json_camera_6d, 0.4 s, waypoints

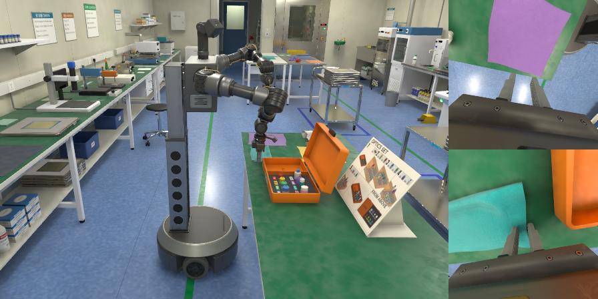R 201 57 1992, -1 91 42, -1 42 -91, 20. L 283 -276 2359, -1 93 36, -100 -1 0, 32. Base. Camera 784, 1 -93 -36
{"right": {"position": [0.201, 0.057, 1.992], "rotation": [1.000, 0.013, -0.002, -0.007, 0.423, -0.906], "gripper": 0.020}, "left": {"position": [0.283, -0.276, 2.359], "rotation": [-0.006, 0.362, -0.932, -1.000, -0.012, 0.002], "gripper": 0.032}, "base": [0.000, 0.000, 0.000]}

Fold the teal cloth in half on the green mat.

{"right": {"position": [0.201, 0.058, 1.997], "rotation": [1.000, 0.011, -0.001, -0.006, 0.419, -0.908], "gripper": 0.011}, "left": {"position": [0.283, -0.276, 2.360], "rotation": [-0.006, 0.361, -0.933, -1.000, -0.012, 0.001], "gripper": 0.032}, "base": [0.000, 0.000, 0.000]}
